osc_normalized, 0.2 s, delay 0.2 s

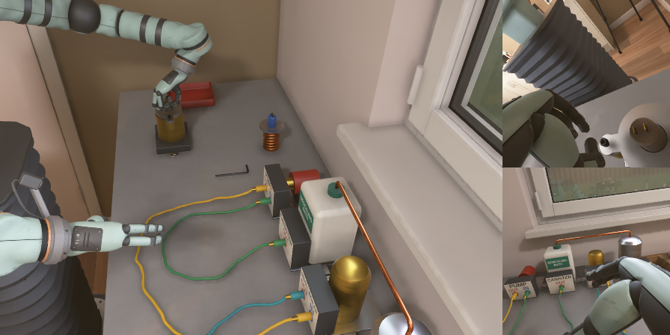R 383 -241 245, 36 70 -61, 89 -45 2, 81, tips 13 -10 103, 18 89 104, 3 90 105. L 460 284 142, 0 0 -100, 86 52 0, 4, tips 15 -27 89, 15 -50 90, 5 -36 61. Base. Camera 473 -740 751, 16 76 -63, 98 -20 1

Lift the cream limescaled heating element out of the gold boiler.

[0.000, 0.000, 0.000, 0.000, 0.000, 0.000, -1.00, 0.000, 0.000, 0.000, 0.000, 0.000, 0.000, 0.000, 0.000, 0.000, 0.001, -0.001, -0.055, 0.000, 0.000, 0.000, 0.84, 0.000, 0.000, 0.000, 0.000, 0.000, 0.000, 0.000, 0.000, 0.000, 0.000, 0.000, 0.000]
